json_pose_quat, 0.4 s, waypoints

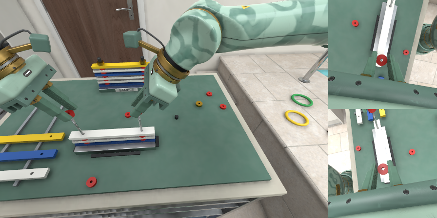R 418 46 177, 1 60 -80, 100 0 1, 23. L 418 210 176, 1 -39 -92, -100 0 -1, 24. Base. Head -4 46. Camera 174 -5 425, 69 -5 -73, -7 -100 0
{"right": {"position": [0.418, 0.046, 0.177], "rotation": [0.220, -0.668, -0.674, -0.227], "gripper": 0.023}, "left": {"position": [0.418, 0.210, 0.176], "rotation": [0.136, 0.692, -0.694, 0.145], "gripper": 0.024}, "base": [0.000, 0.000, 0.000], "head": [-0.067, 0.811]}

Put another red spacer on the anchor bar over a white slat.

{"right": {"position": [0.418, 0.046, 0.160], "rotation": [0.220, -0.668, -0.674, -0.228], "gripper": 0.018}, "left": {"position": [0.418, 0.209, 0.159], "gripper": 0.018}}
